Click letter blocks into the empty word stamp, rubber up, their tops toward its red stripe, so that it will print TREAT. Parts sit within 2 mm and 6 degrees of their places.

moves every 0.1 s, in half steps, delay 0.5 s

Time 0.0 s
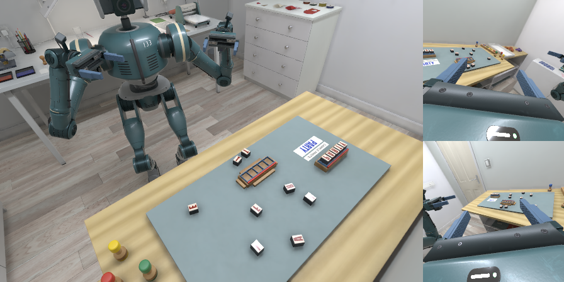C543 R415574422595507471471504404110e335639427 L502583466485507401401491514110e510651543

hold
R500496500 L500496500
R500484500e500482500 L500482500e500482500
R500466500e500466502 L500466500e498466500
R500454500e500454498 L500454500e500456500
R500448500e502448492 L500448500e510448500
R500452500e501450494 L500450500e508450500
R500458500e500458498 L500458500e500458500
R500460500e500462502 L500462500e498462500
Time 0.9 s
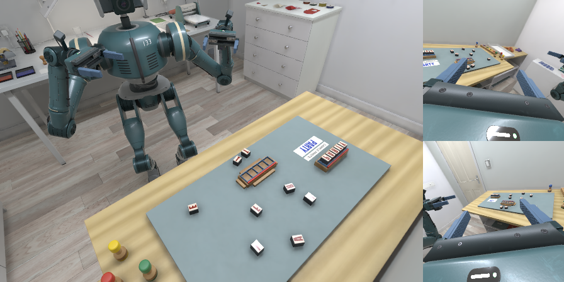C543 R415571422595507471471504404110e335637427 L502580466485507401401491514110e510649543

R500460500e500462500 L500462500e498462500
R500464500e500464502 L500464500e496464499
R500474500e498474510 L500472500e487472501
R500488500e496488509 Le487488501
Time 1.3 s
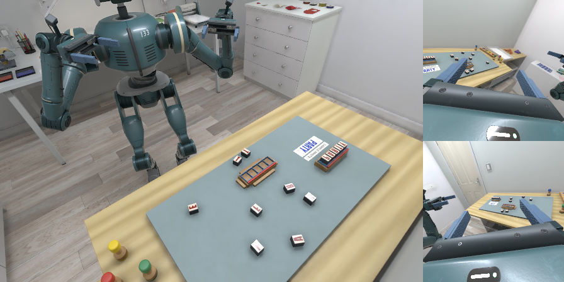C543 R415560422595507471471504404110e336626426 L502569466485507401401491514110e511638543

hold
hold
hold
hold
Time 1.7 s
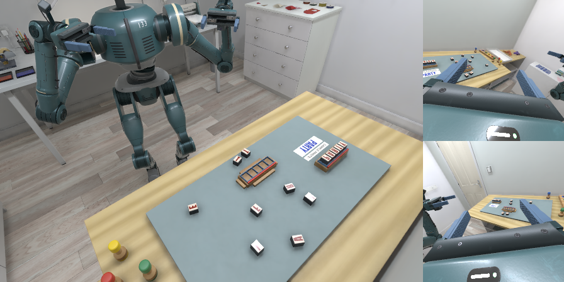C543 R415552422595507471471504404110e336618426 L502561466485507401401491514110e511629543

hold
L497500497
L494500492502504500500
L489498487503506503500e510494486
